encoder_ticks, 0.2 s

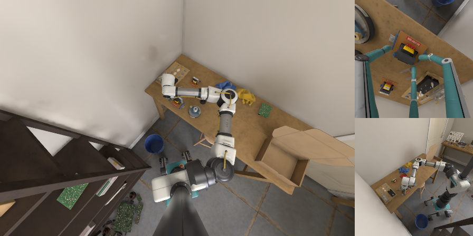R joints 98 33 -92 104 79 -94 32, 652 -128 71, 15 -16 -98, 78 62 2, 69, tips 0 -78 200, 19 11 200, -19 11 200. Torso joints 264. Base. Head -14 69. Camera 132 -20 962, 35 -9 -93, -25 -97 0
3159,2421,996,3227,2945,981,2417,69,0,-78,200,19,11,200,-19,11,200,264,0,0,2048,1884,2831

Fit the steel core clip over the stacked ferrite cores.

3177,2417,1007,3221,2964,964,2406,69,0,-78,200,19,12,199,-19,11,200,264,0,0,2048,1884,2831
